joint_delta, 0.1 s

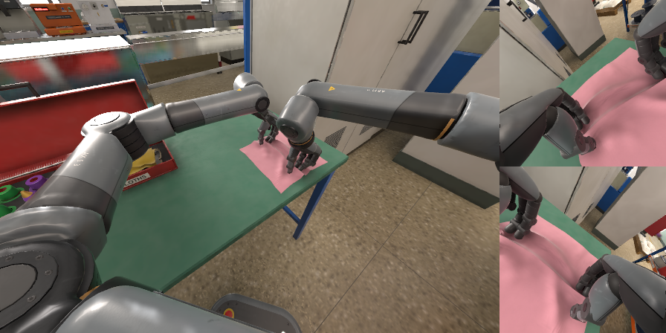R joints 97 45 -85 92 -103 91 -71, 543 -37 19, -11 10 -99, 73 -67 -15, 24, tips 16 18 124, 25 60 125, 6 58 124, -13 41 66. L joints 75 50 -65 88 82 -64 11, 668 86 19, -11 8 -99, -74 66 14, 23, tips 18 -19 124, 25 -59 125, 6 -58 124, -13 -40 67. Torso joints 461. Base. Head 14 46. Camera 128 19 418, 68 17 -72, 25 -97 0

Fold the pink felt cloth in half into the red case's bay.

R500495501501503502504499t500500500i500498500m500500500r500500500 L497505499506501498499499t500500500i500502499m500500500r500500500 B500500500
